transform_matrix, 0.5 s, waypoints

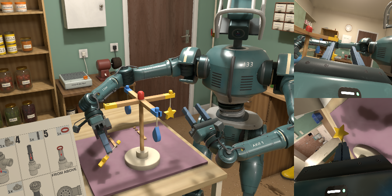R 614 -348 96, 42 65 -63, -59 -33 -74, 2. L 437 -93 228, -49 -71 51, -83 56 0, 50. Base. Camera 1352 141 639, -85 -38 -36, -41 91 -1
right matrix: 0.687 -0.590 0.424 0.614 -0.685 -0.332 0.649 -0.348 -0.242 -0.736 -0.632 0.096; gripper: 0.002
left matrix: 0.282 -0.828 -0.485 0.437 0.420 0.561 -0.713 -0.093 0.863 -0.002 0.506 0.228; gripper: 0.050
base: 0.000 0.000 0.000

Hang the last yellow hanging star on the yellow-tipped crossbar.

right matrix: 0.255 -0.813 0.523 0.632 -0.753 0.173 0.635 -0.368 -0.607 -0.556 -0.568 0.111; gripper: 0.000
left matrix: 0.282 -0.827 -0.485 0.437 0.419 0.561 -0.713 -0.094 0.863 -0.002 0.506 0.228
